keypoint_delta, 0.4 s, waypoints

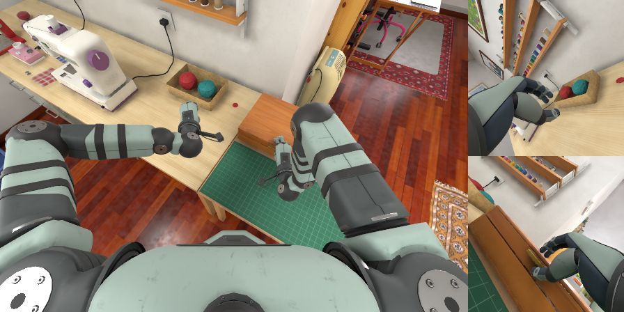R 168 643 382, 1 67 74, 1 -74 67, 30, tips 12 18 105, 20 61 106, 5 61 105, -8 33 56. L -137 527 443, -5 82 57, 21 57 -80, 22, tips 13 -22 104, 20 -57 105, 5 -57 105, -8 -34 56. Base. Head 0 62. Camera 1472, 0 89 47, 100 0 0

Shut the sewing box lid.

R500501501500498501501505496t500502500i500500500m500501500r500500500 L501500500501502496499497503t500500500i500501500m500500500r500500500 B500500501
